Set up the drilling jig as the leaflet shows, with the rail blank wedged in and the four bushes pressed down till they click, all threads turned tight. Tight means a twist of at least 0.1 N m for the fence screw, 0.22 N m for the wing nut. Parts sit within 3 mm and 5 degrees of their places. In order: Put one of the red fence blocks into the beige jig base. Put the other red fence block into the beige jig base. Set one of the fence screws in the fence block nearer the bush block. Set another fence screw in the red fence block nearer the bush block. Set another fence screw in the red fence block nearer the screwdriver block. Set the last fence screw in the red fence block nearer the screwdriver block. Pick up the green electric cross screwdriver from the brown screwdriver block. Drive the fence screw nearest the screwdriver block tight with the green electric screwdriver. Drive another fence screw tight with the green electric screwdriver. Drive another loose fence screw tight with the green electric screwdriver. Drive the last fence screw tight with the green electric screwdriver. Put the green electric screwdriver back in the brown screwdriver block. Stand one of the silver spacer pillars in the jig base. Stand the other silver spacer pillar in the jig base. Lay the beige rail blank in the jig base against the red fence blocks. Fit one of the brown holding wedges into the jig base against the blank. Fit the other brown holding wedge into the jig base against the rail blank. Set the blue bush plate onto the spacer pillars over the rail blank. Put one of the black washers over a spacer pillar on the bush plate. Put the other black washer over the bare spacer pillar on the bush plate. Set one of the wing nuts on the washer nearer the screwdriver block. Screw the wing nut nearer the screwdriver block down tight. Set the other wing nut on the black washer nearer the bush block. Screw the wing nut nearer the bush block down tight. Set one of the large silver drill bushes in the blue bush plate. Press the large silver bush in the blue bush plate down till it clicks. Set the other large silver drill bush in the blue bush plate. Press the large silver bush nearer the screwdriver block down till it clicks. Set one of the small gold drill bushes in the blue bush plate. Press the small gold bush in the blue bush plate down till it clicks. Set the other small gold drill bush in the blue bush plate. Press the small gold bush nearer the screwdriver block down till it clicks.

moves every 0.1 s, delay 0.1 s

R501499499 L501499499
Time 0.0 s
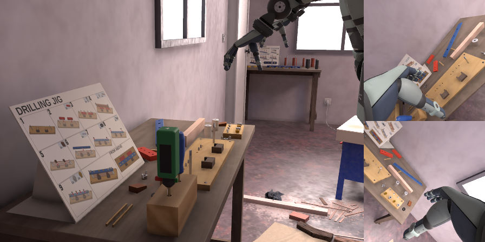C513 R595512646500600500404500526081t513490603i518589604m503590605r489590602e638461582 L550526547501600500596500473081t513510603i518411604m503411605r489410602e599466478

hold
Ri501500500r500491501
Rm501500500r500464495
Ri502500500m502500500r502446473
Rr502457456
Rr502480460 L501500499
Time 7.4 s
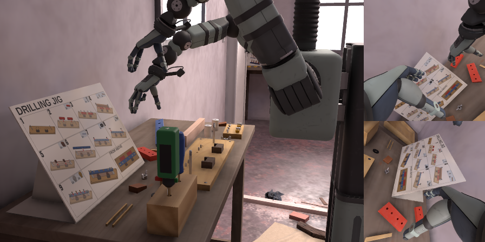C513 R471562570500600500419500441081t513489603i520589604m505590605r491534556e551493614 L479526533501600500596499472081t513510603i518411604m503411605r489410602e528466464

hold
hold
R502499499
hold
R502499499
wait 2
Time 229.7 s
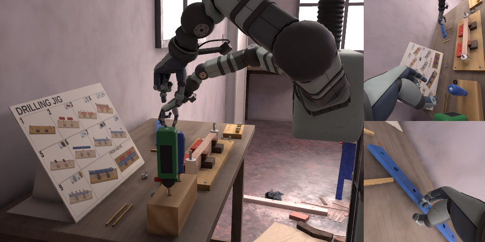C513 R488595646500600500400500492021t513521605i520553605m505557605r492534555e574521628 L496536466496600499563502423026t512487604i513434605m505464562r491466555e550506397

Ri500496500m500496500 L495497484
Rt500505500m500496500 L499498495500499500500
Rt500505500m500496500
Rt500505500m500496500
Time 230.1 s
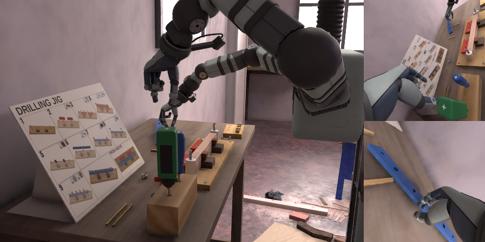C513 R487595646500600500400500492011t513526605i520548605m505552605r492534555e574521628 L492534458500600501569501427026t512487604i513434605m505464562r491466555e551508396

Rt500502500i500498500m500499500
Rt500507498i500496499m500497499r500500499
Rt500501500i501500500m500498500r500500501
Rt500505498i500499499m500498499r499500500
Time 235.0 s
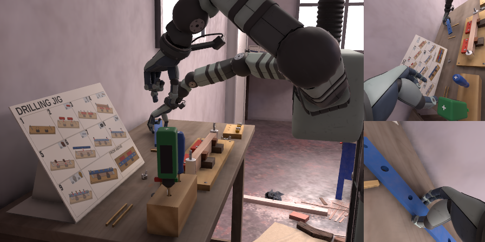C513 R476602645498600500400498492031t513517604i520560605m505560605r492534554e561530619 L492534458499600501569501427026t512487604i513434605m505464562r491466555e551507396

Rt503531490i498484496m499485495r500500498
Ri499484495r500500498
R502498499r500500498
R504491495500501500500t502529490i499485496m500486495r500500498
R506484490t502527491i498486496m500487495r500500498
R511478479500503501500t502525492i498487497m500488496r500500498e520480514
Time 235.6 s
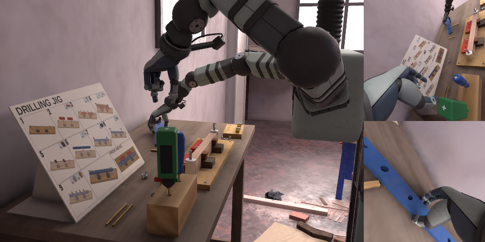C513 R477601644499600500400499492030t513517605i520560605m505560605r492534551e562528620 L492534458500600501569501427026t512487604i513434605m505464562r491466555e551507396

R517477468500504501500t502524493i499488497r500501498e526480517
R521476460500504500500t502523493m500489496
R523477455500505500500t502522494r500501499
R524480452500505500500r500501499
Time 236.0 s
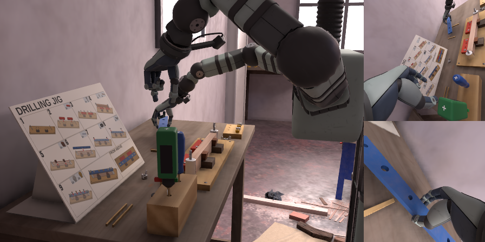C513 R482592632498600500400498498030t513517605i520560605m505560605r492535548e573519627 L493534458499600501569501427026t512487604i513434605m505464562r491466555e551507396

R523480452500505500500t502521494i498489497
R524481452500505500500m499490496
R525482452499505499500t501520495
R525483452499505499500t502523493i499488497m499489496
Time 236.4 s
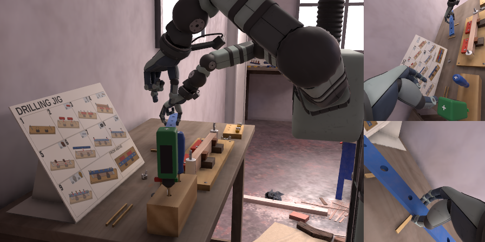C513 R492585612497600501400497506031t513517604i520560605m506560605r492536547e581513630 L492534458500600501569501427026t512487604i513434605m505464562r491466555e551507396

R524483452500504500500t502526492i499487497m500488496e493488493
R524484452500505500500
R524485452500505499500t502527492m500487496
R525485451500505499500t502526492i498486496
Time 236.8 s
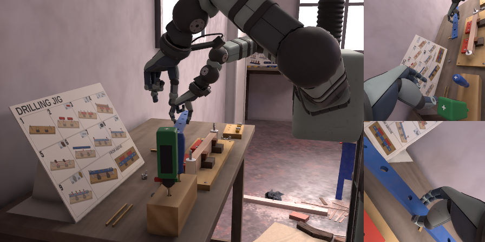C513 R502578591498600501401497513030t513517604i520560605m506560605r492536547e579507627 L492534458500600501569501427026t512487604i513434605m505464562r491466555e551507396

R525486451499505500500t502525492i498487496
R525489452499506500500t502524493m499488496
R524491453499506500500t502523494i499488497
R522495458500505499500m499489496e476469448
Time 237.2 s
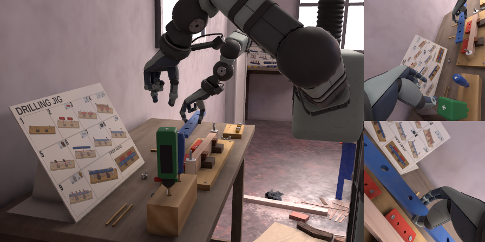C513 R512573570498600501402498520030t513517604i520560605m506560605r492536547e568495614 L492534458500600501569501427026t512487604i513434605m505464562r491466555e551507396

R519500465500504499500e483472448
R514506477500503500500t502522494i499489497e488482459
R508510489499502500500e492494475
R503507497e495500490
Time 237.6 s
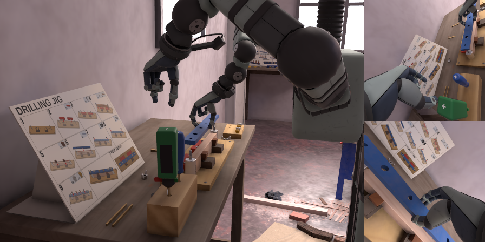C513 R519574554498600502403498526031t513516605i520560605m505560605r492536547e559484593 L492534457500600501569501427026t512487604i513434605m505464562r491466555e551507396

Re498502498
Rt501524493
hold
hold
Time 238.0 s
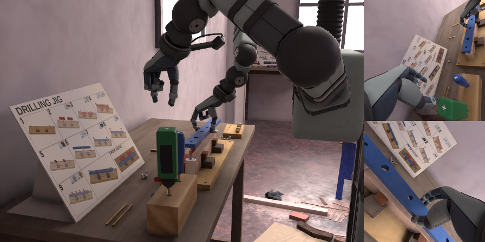C513 R520576554498600501404498527030t513516605i520560605m505560605r492536547e558484590 L492534458500600501569501427026t512487604i513434605m505464562r491466555e551507396

R501497501501500500500
hold
R500498502501500499500
R500498502
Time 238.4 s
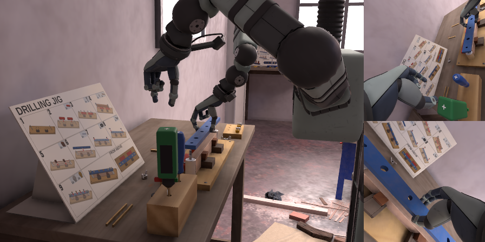C513 R520576554498600502404498527030t513517605i520560605m505560605r492536547e558483590 L492534458500600501569501427026t512487604i513434605m505464562r491466555e551507396

hold
R502498501
hold
hold
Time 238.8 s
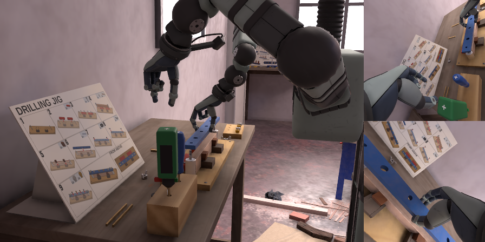C513 R519575554499600502404499527030t513517605i520560605m505560605r492536547e558483590 L492534458500600501569501427026t512487604i513434605m505464562r491466555e551507396

hold
hold
R501499500500501501500
R501501500
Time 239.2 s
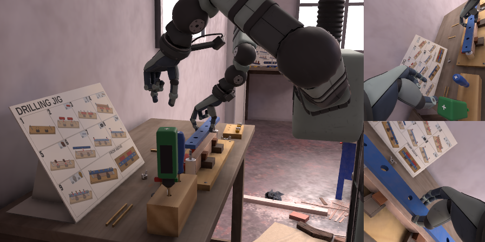C513 R520575554499600502404499527030t513517605i520560605m505560605r492536547e558483590 L492534458500600501569501427026t512487604i513434605m505464562r491466555e551507396

R502502500
R501501501501501500500
R501501501
R501501501
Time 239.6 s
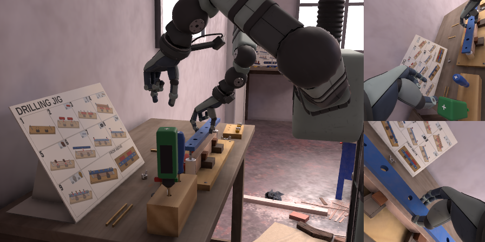C513 R519577554499600503404498528030t513517605i520560605m505560605r492536547e557484589 L492534458500600501569501427026t512487604i513434605m505464562r491466555e551507396

R502501500
R502502500
R502502500t503523493
R501502501
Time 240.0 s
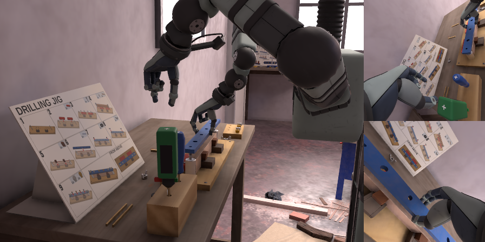C513 R519578554499600503404498529030t512517605i520560605m505560605r492536547e556484588 L492534458499600501569501427026t512487604i513434605m505464562r491466555e551507396

hold
hold
Rt503524493i498488497m500488495
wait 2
R502500500
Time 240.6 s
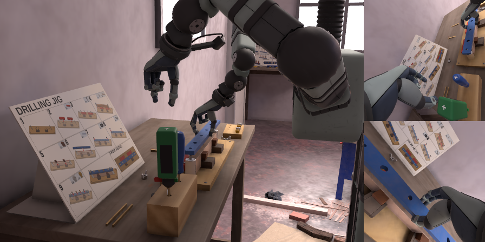C513 R519579554499600503404498528030t513516604i520559605m506560605r492536547e555485588 L492534458499600501569501427026t512487604i513434605m505464562r491466555e551507396

R502502500t503525493
R502503500499500500500
R501503500
R501504501
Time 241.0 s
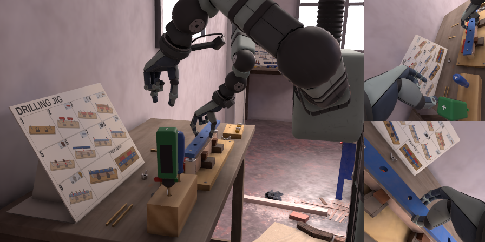C513 R519580554499600503404498528030t513517604i520560605m506560605r492536547e554486588 L492534458500600501569501427026t512487604i513434605m505464562r491466555e551507396

R502504501
R502504500
R502504500
R501504500
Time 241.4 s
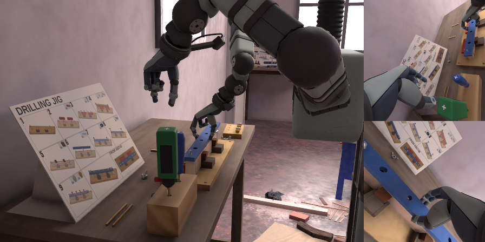C513 R519583554499600502404498528030t513517604i520560605m506560605r492536547e553487587 L492534458500600501569501427026t512487604i513434605m505464562r491466555e551507396

R501504500t503526492i499487497m499487495
R502502501
R502500501
hold
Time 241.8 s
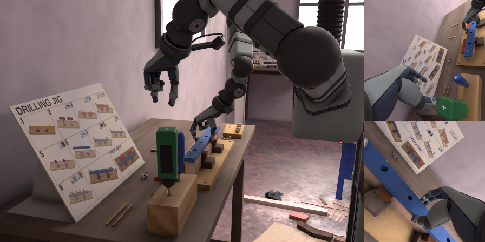C513 R519585554499600502404498528030t513517604i520559605m505560605r492536547e552489587 L492534458499600501569501427026t512487604i513434605m505464562r491466555e551507396

Rt502525493m499488495
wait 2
R501500501t501512498i499494499m500494498
Rt501500500i500501500m501500500
Rt501500500m500501500
R502500500t500500499i500501500m500501500
Rt500500499i500501500m500501500 L501499501
Rt500499500i500501500m500501500
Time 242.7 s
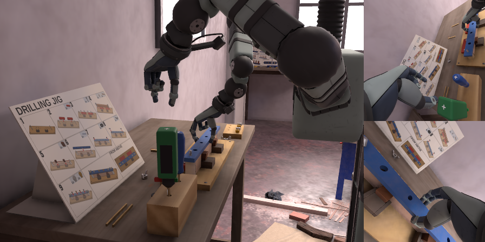C513 R519585554499600502404498528034t513514604i520561606m505561605r492536547e552489587 L492534458499600501569501427026t512487604i513434605m505464562r491466555e551507396

Rt500496500i500505500m500505500
Rt500493501i500508500m500508500r500499504
Rt500495500m500506500
Rt500498500i500503500r500499505
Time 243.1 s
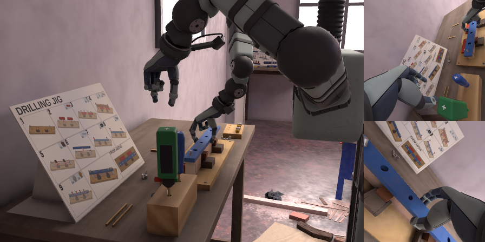C513 R520585554499600502404498528042t513511604i520566606m505566605r492535548e552489586 L492534458500600501569501427026t512487604i513434605m505464562r491466555e551507396

Rr500499504
Rr500499504
hold
hold
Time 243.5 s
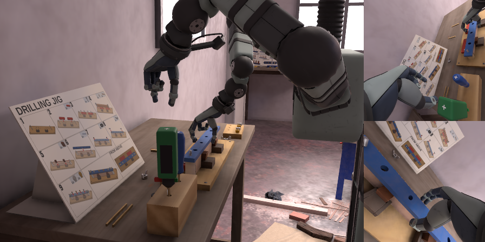C513 R520585554499600502404498528047t513509604i520569606m505569605r492534553e552489586 L492534458499600501569501427026t512487604i513434605m505464562r491466555e551507396

R501494501
R501484501
R501482501
R502490500
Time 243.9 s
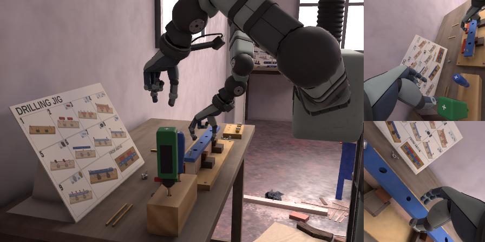C513 R519583554499600502404498528047t513509604i520569606m505569605r492534555e554487587 L492534458500600501569501427026t512487604i513434605m505464562r491466555e551507396

R502497500
hold
hold
hold
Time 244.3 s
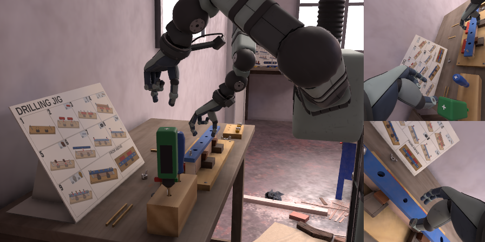C513 R520579554499600502404498528047t513509604i520569606m505569605r492534555e555485588 L492534458499600501569501427026t512487604i513434605m505464562r491466555e551507396

hold
R501500502
hold
hold
hold
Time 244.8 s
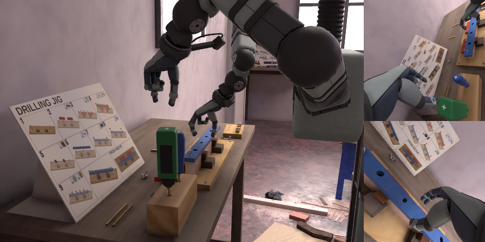C513 R519580554499600502404498528047t513509604i520569606m505569605r492534555e555485588 L492534458499600501569501427026t512487604i513434605m505464562r491466555e551507396

Ri499501500m500499500
Rt500496501i498506501m499492498
Rt500489501i496513500m499475483
Rt500483499i495517498m499470467
Rt500485498i495513497m500479463
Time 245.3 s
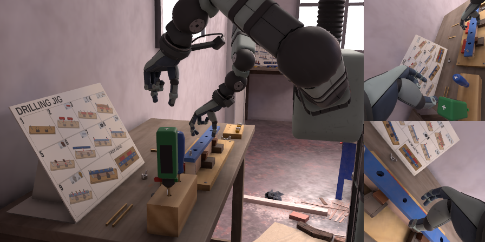C513 R519580554499600502404498528050t513505605i518576607m505558601r492534555e555485588 L492534458499600501569501427026t512487604i513434605m505464562r491466555e551507396

Ri496508498m501492475
Rm501498489
Rm501499496
hold
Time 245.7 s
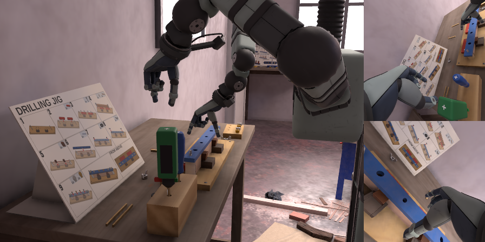C513 R519580554499600502404498528061t513490603i513590604m505537564r492534555e555485588 L492534458499600501569501427026t512487604i513434605m505464562r491466555e551507396

R498495505499499501500t500508501i500496501m500500499
R491486512498497501500t500510498i500493502e514502529
R489482526497496501500t500513493i500491499e526505548
R492483542497495501500t500512488i500490493e538512561
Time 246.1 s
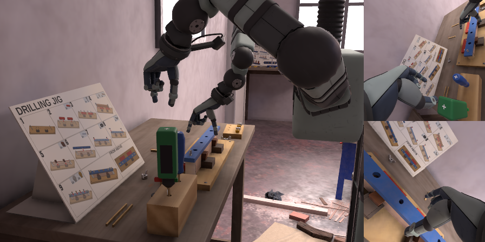C513 R517577556498600501404498526052t513496604i513586605m505536563r492534555e558485594 L492534457500600501569501427026t512487604i513434605m505464562r491466555e551507396

R498488552496494501500t500511489i500490489e550521567
R504493556496494501500t500510493i500491488e558530564
R508498556496494501500t500504497i500491493e561538555
R511502555496494501500e563543544
